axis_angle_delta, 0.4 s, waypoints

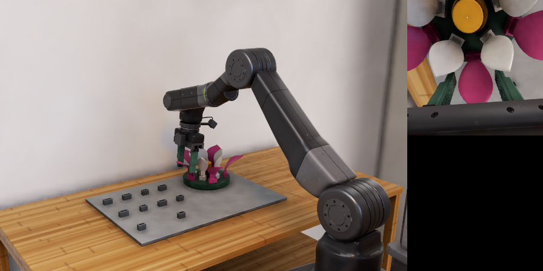R 734 82 886, -1 10 -100, -99 -14 -1, 61. Base. Camera -652 754 1430, 85 -45 -27, -47 -88 1

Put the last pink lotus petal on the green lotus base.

position: -1.0 -0.4 8.2; rotation: -0.60 -0.78 0.18 0.1
base: 0.0 0.0 0.0
